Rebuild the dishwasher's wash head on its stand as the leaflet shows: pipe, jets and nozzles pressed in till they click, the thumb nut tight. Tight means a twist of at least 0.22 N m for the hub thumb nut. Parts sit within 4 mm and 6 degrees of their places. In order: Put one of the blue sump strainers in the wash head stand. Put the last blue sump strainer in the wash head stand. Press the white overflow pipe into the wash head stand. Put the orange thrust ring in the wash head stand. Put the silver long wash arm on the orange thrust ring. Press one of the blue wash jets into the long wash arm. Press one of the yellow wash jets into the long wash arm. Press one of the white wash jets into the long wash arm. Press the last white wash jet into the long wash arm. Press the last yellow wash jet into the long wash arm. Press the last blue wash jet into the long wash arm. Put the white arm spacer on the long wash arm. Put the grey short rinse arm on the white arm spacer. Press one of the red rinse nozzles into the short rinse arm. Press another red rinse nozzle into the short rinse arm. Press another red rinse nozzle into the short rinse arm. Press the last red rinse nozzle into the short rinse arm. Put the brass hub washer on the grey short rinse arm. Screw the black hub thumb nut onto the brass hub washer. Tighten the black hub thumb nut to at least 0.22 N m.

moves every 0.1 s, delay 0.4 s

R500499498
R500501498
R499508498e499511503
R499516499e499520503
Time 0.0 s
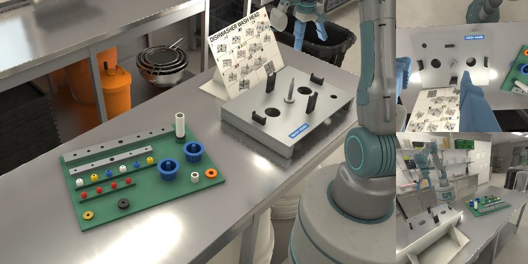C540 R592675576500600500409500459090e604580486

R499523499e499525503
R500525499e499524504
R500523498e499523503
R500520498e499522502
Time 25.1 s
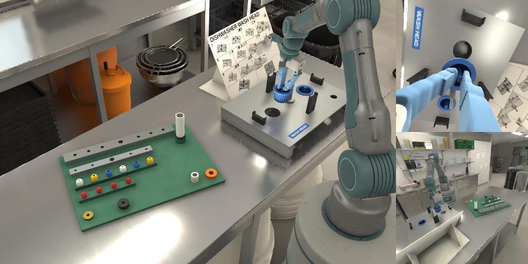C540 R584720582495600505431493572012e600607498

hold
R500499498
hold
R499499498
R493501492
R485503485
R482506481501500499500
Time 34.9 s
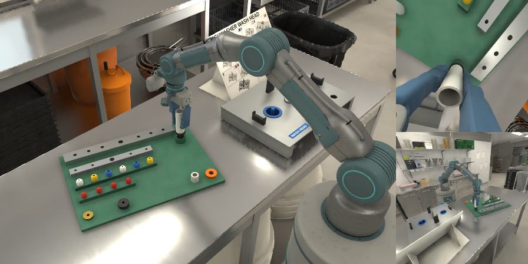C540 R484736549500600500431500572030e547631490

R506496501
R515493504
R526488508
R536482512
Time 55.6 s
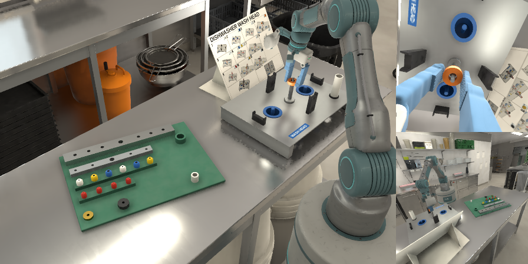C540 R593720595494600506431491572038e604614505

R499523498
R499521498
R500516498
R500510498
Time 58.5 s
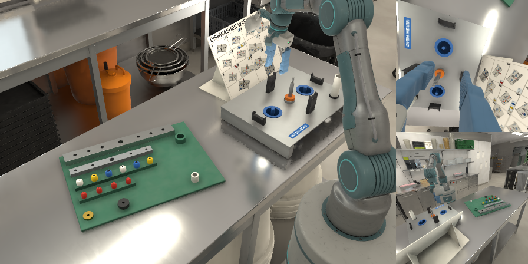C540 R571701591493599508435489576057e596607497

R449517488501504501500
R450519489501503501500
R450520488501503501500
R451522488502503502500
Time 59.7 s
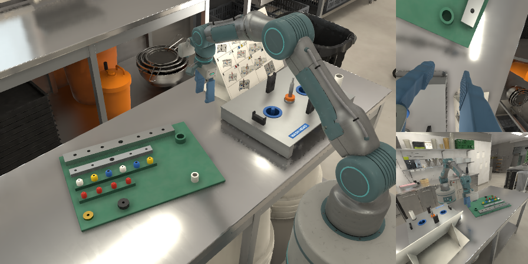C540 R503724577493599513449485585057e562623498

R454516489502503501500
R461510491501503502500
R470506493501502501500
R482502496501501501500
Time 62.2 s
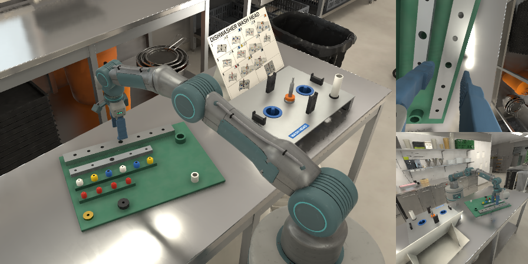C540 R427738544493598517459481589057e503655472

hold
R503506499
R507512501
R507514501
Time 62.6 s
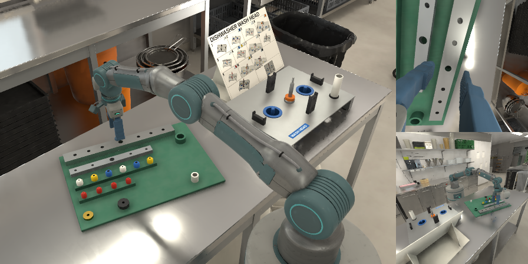C540 R426738544492598517459481589057e500655470

R504510500
R502505499
hold
hold
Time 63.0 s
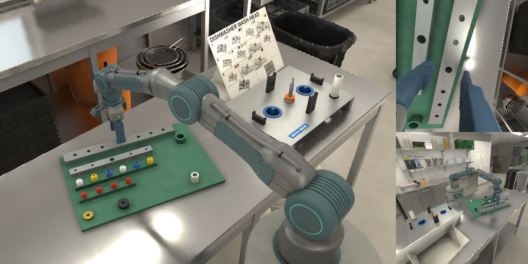C540 R427742544492598517459481589057e500655470

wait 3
R504498499
hold
hold
R502498499
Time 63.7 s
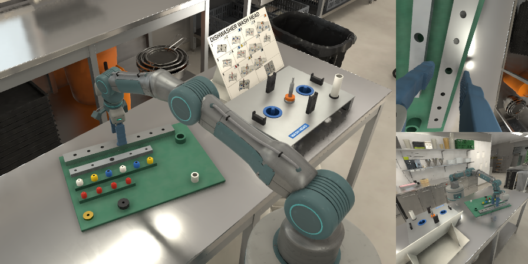C540 R427745544492598517459481589057e500656470

hold
R502499499
R503506499
R503516498500499500500
R503519498
R503515496
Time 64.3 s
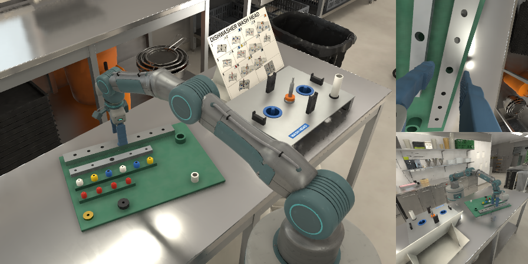C540 R428745544492598517459481589057e501655470

R503507497
hold
hold
R502499498500500501460
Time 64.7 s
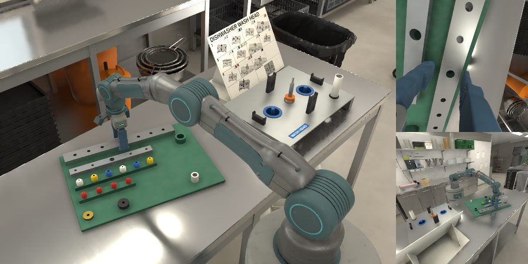C540 R428751543493598517458481589056e500658471

R502498498500500501460
R502498498500500500460
R502498499500500500460
R502498499500500500490
R502493499500500500490
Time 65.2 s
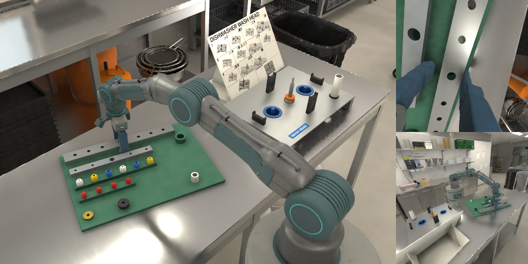C540 R428753543492598517458481589057e500657471

R502487499500500500490
R502482499
R502481499
R502484499
hold
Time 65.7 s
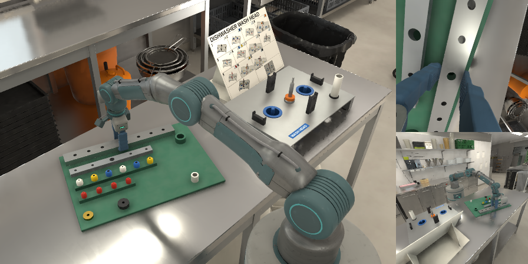C540 R428752543492598517458481589044e500657471

hold
hold
R509489501500499500500
R519481504
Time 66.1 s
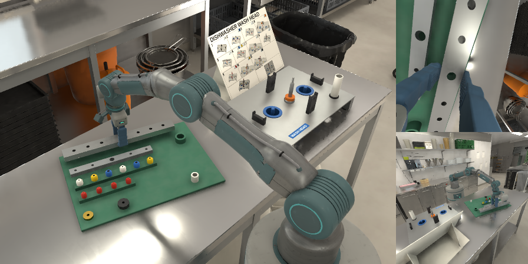C540 R428746543492598517458481589044e501653470

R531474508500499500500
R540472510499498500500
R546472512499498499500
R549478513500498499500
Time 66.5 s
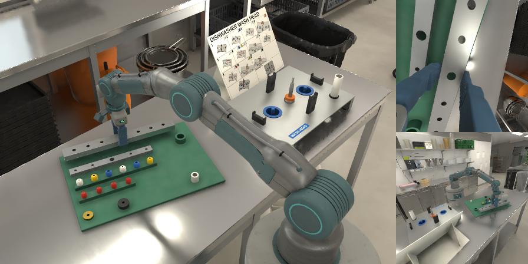C540 R429746543492598517458481589044e502652470

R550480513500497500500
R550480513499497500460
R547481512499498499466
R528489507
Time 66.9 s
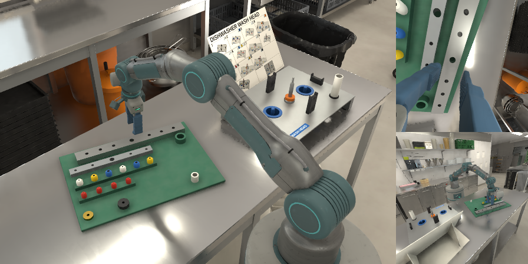C540 R442736547491598517456480587045e511637471

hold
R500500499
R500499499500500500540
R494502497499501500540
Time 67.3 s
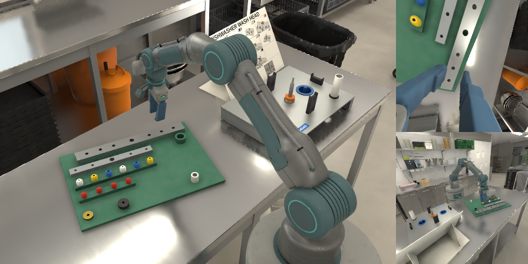C540 R463728553490598517452480586033e523625472

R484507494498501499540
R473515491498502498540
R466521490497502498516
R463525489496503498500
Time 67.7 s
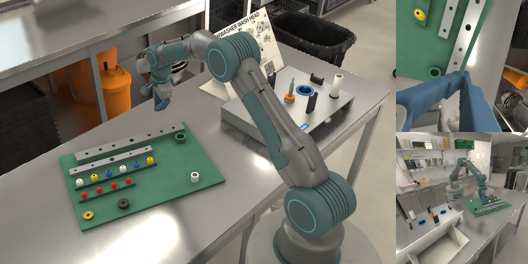C540 R467726554490598516452481586000e524625472

R462526489496503498500
R465522489497503499500
R471518490498502499500
R479511493498501500500
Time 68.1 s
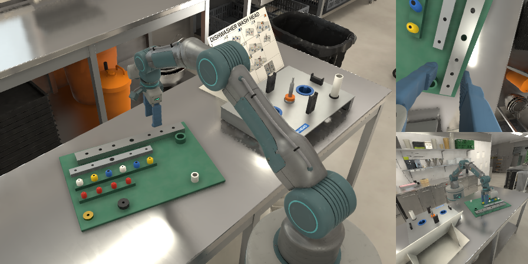C540 R459731552493599514453485587051e517634474

R487507496499501500500
R495502498
hold
hold
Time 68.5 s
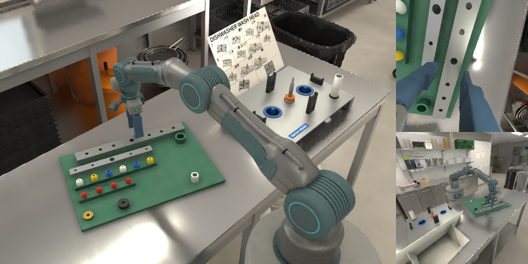C540 R441742547497600508457492590051e506652475

R502498499
R501499499
R503506498500499500500
R505514497
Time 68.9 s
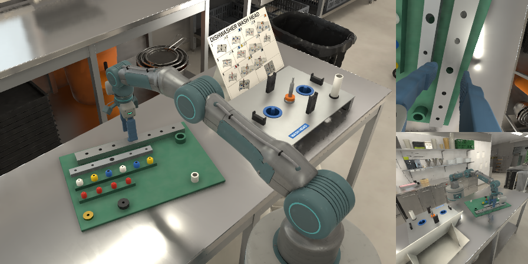C540 R437745546497600507458493590051e504659475

R505515497499499500500
R503510498
R502508498
R502508498
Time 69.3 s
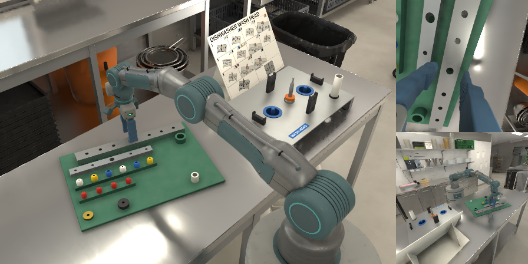C540 R437747546497600507457493590051e504659475

R502508498
R503507498
R503504498
R502501498
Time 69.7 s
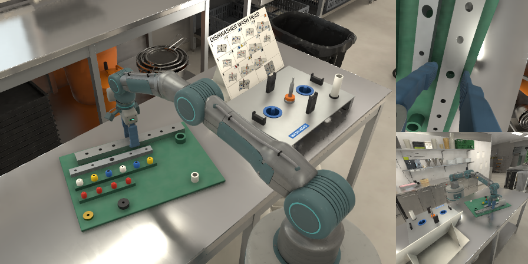C540 R438752546497600506456494590051e504661476

hold
R501498498500500500460
R502498499500500500460
R502498499501500501460
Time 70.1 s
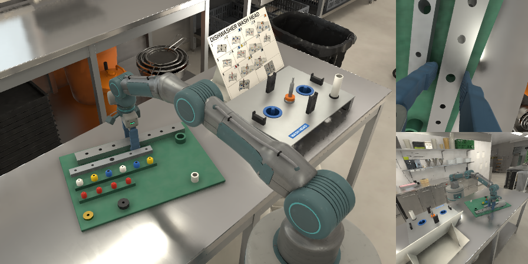C540 R438755545497600506456494590051e504662476

R502498499501500501460
R502498499500500500490
R502493499500500500490
R502487499500500500490
R502481499
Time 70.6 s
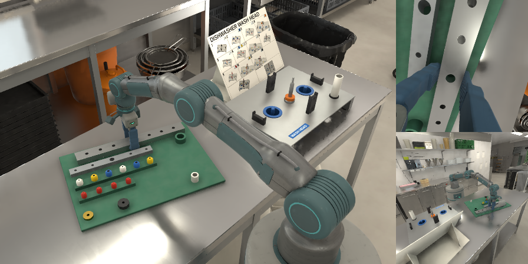C540 R438755545497600506456493590044e504662476

R502481498
R502486499
hold
hold
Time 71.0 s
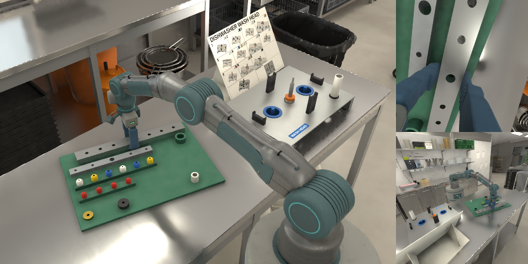C540 R438755545497600506457493590044e504660475

hold
R511489501
R521481504500499500500
R533474508500498500500
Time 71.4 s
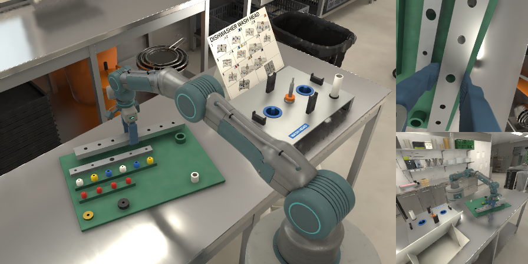C540 R438749545497600506456493590044e504658475

R542473510499498500500
R547472513499498500500
R549472513499498500500
R550473513500497499500
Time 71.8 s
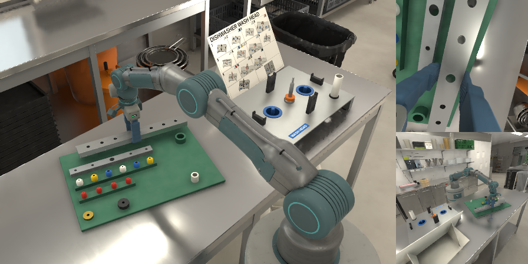C540 R442746546497600507456493589044e507653475

R551474513500497499500
R551476514499498499500
R552477515499498500500
R552478514499498500500
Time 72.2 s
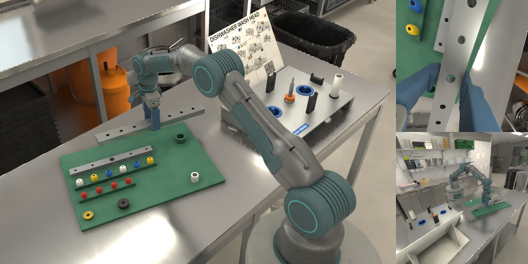C540 R460736552496600506453493588044e518637477

R552477514500498499500
R552478514500498499500
R551479514500497499500
R552481514500497499500
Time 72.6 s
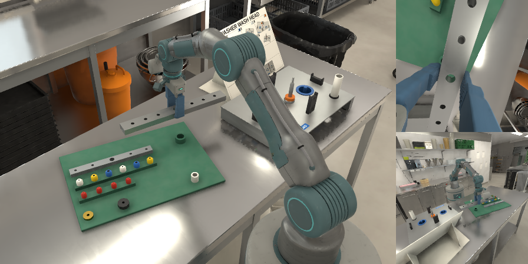C540 R479728557496600506449493586044e530627477

R552481514500498499500
R552482514499498500500
R552481515500498500500
R552483514500498499500
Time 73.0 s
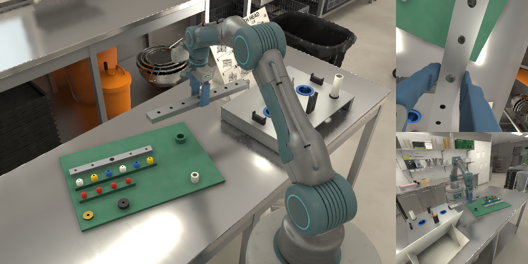C540 R504718564496600506445493583044e542620478

R552484514500498499500
R552485514500497499500
R553486515500497499500
R553488514500498499500
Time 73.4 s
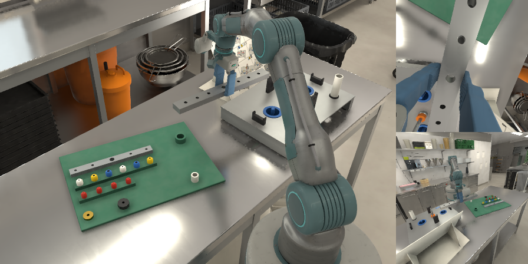C540 R526712571495600505442493581044e553617479

R553489514500498500500
R552490514500497500500
R553491514500498499500
R553494514500498499500
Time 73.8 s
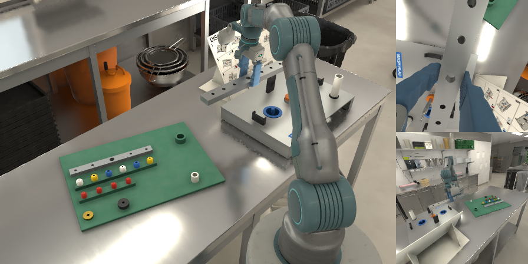C540 R549706577495600505438493578044e563617482

R553497514500498499500
R552502513500497499500
R549506513
R541510510501498500500
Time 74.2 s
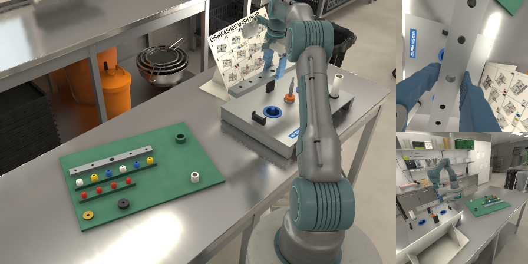C540 R572703584495600505435493576044e574622487

R530512507
R518510503500499499500
R508505501
R502501499
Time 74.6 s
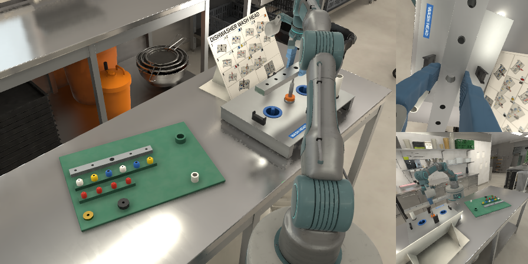C540 R592704590495600504432493573044e585634493

hold
hold
hold
hold
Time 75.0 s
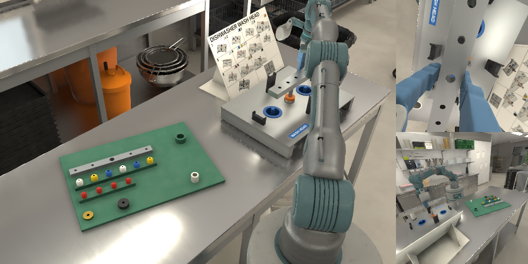C540 R604710593495600504431493572044e590642497

hold
R498497496
R497497496
R497496496
hold
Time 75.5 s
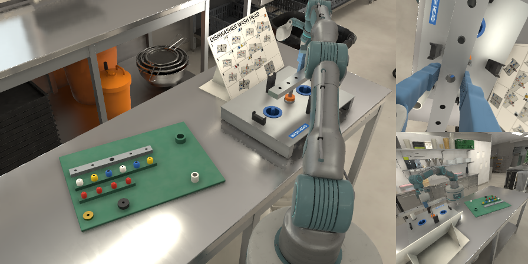C540 R604710594495600504431493572044e590642497

R499497497
hold
R498497498
R492497499
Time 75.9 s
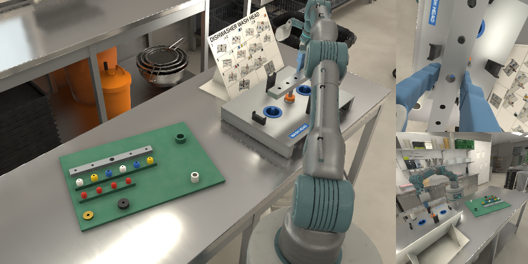C540 R603710593495600504431493572044e590641496

R483498501
R478499502
R478499502
R484499500
R490501499501500500500
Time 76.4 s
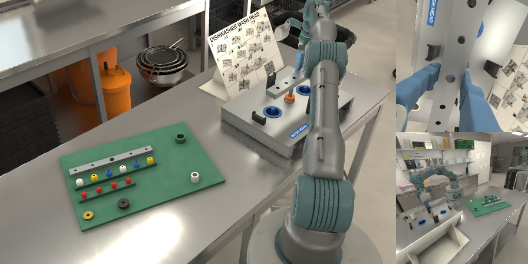C540 R601710594495600504431493572044e589641496

R496504498
R498507497
R499509497
R499509497
